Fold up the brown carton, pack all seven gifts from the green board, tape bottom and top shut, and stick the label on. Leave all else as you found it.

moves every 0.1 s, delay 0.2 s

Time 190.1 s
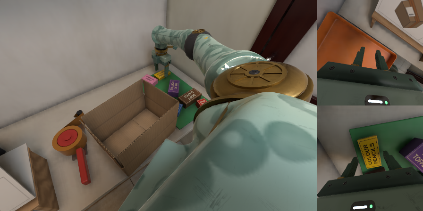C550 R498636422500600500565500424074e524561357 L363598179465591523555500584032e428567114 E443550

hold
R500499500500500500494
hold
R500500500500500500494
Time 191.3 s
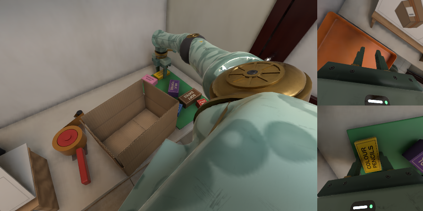C550 R498638422500600500565500424050e523562357 L363598179465591523555500584032e428567114 E443550

R500500499500500500494
hold
hold
hold
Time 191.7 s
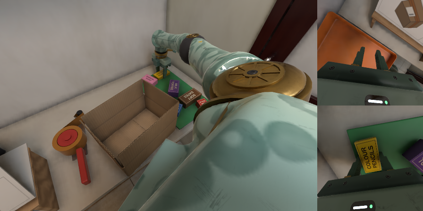C550 R498638422500600500565500424049e523562357 L363598179465591523555500584032e428567114 E443550

R500483500
R500466500
R501457500
R501461499
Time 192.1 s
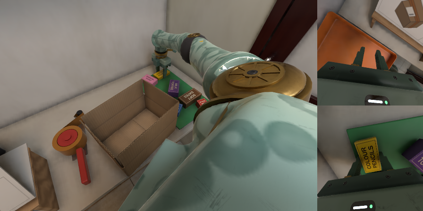C550 R498633422500600501565500424049e528558358 L363598179465591523555500584032e428567114 E443550

R500474500
hold
hold
hold
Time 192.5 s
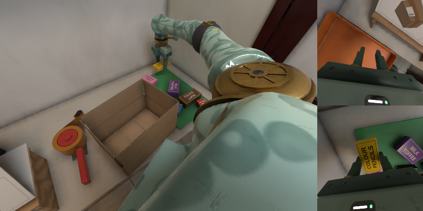C550 R498620422500600500565500424049e532553359 L363598180465591523555500584032e428567114 E443550

hold
B498507499
B494518499
B490529498
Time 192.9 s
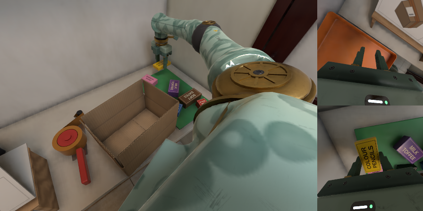C550 R498620422500600500565500424049e532553358 L363598179465591523555500584032e428567113 E443550

B488535498
B488536497
B490531498
B493521498
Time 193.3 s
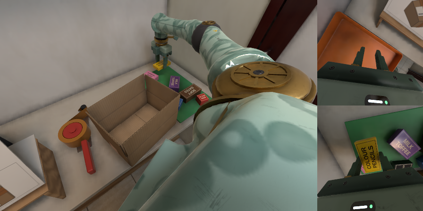C550 R498620422500600500565500424049e532554357 L363598180465591523555500584032e427567113 E443550

hold
hold
hold
hold
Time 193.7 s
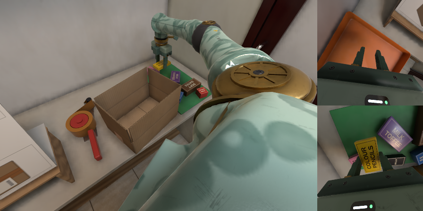C550 R498620422500600501565500424049e532554360 L363598180465591523555500584032e428567115 E443550

hold
hold
hold
hold
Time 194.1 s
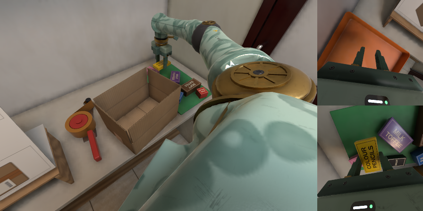C550 R498620422500600500565500424049e532554359 L363598180465591523555500584032e428567114 E443550

hold
Re499494501
Re499490501
Re499489501
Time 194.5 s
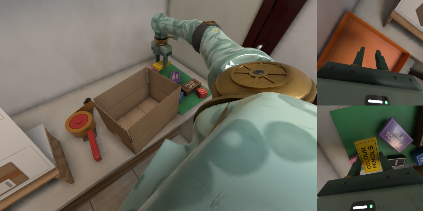C550 R498620422500600500565500424049e532553359 L363598179465591523555500584032e428567114 E443550

Re498490501
Re497490501
Re496491501
Re496491501
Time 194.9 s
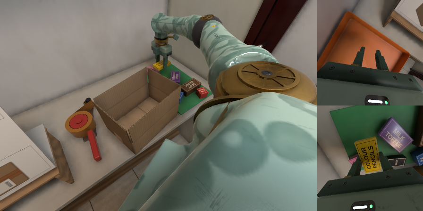C550 R498620422500600500565500424049e531548359 L363598179465591523555500584032e428567114 E443550

Re496490500
Re495490500
hold
hold
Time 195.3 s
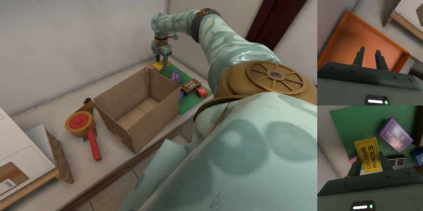C550 R498621422500600500565500424049e529544360 L363598179465591523555500584032e428567114 E443550

R501499500
hold
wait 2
R495485482
R490469465500499500500e544482497
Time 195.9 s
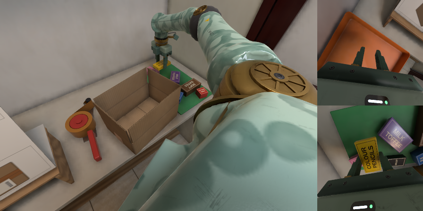C550 R498621422500600500565500424049e529544360 L363598180465591523555500584032e428567114 E443550

R487457455500498500500e546482494
R487456455500498500500
R485457454499498500500
R486459455499498500500
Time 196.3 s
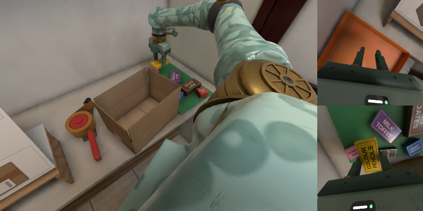C550 R495610411500600501566501425049e542538358 L363598179465591523555500584032e428567114 E443550

R486458454499498500500
R487459454499498500500
R486464453
R485471451499498500500
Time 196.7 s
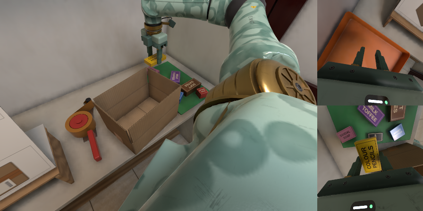C550 R488591389500600501568501427049e553535355 L363598179465591523555500584032e428567114 E443550

R484481449
R484488447500498500500
R483498444
R483505442499498500500e485487502
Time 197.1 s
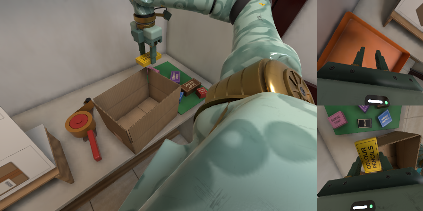C550 R482580369500600501570501429049e552532355 L363598179465591523555500584032e428567114 E443550

R483510441
R482511441499498500500
R482513439
R483512442499498501500
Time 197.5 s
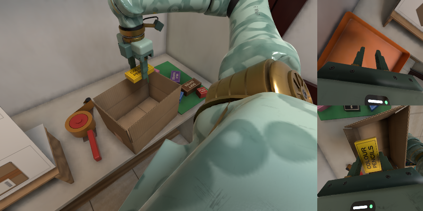C550 R475582345500600501572500430049e544526356 L363597179465591523555500584032e428567114 E443550

R489508461
R496503484
hold
hold
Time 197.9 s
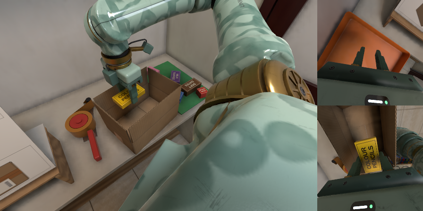C550 R469586326500600501573500432049e534522357 L363598179465591523555500584032e428567114 E443550

R500512500
R500525500
R501532500
R501531501
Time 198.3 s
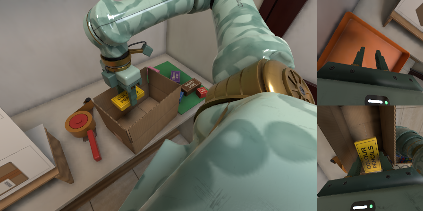C550 R469588326500600500573500432049e533523357 L363597179465591523555500584032e428567114 E443550

R501531500
R501531500
R501532500
R501532500499500500500
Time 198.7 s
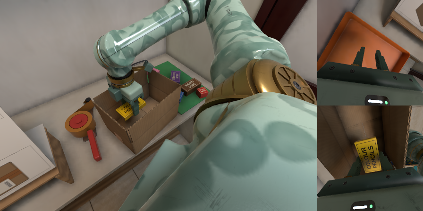C550 R469603326500600500573500432049e531531359 L363597179465591523555500584032e428567114 E443550

R501532499
R500533499e491511501
R500533500
R501532500
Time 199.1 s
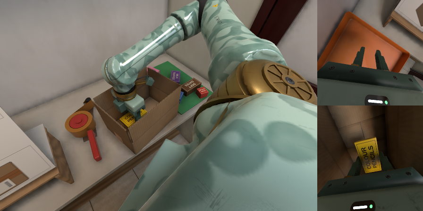C550 R469618326501600499573499432049e527537360 L363597179465591523555500584032e428567114 E443550

R501531500
R501527500
R501522500
R500516500501499500511
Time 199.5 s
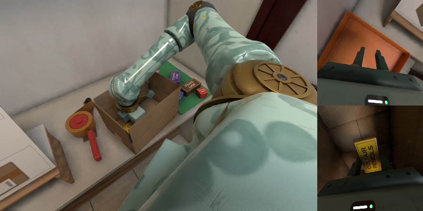C550 R469632326500600499573499432049e523544360 L363598179465591523555500584032e428567114 E443550

R500508499
R500503499500500500500
hold
hold
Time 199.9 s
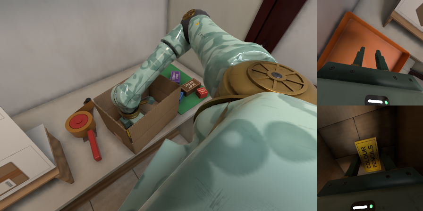C550 R469638326501600500574500432060e522546359 L363598180465591523555500584032e428567114 E443550

hold
hold
R500474501
R500449501
R500437500
